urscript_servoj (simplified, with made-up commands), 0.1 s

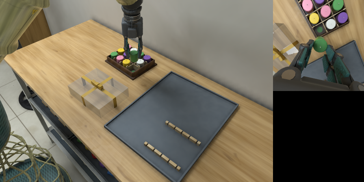R joints 139 22 34 102 -45 -59 -10, 738 -127 158, -1 0 -100, 80 -60 0, 36. Torso joints 540. Base. Camera 307 -778 675, 40 60 -69, 81 -58 -3
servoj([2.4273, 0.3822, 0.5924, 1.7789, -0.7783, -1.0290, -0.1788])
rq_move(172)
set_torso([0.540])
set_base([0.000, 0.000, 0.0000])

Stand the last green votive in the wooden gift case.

servoj([2.3815, 0.3443, 0.6101, 1.7558, -0.7859, -0.9962, -0.1505])
rq_move(194)
set_torso([0.539])
set_base([0.000, 0.000, 0.0003])
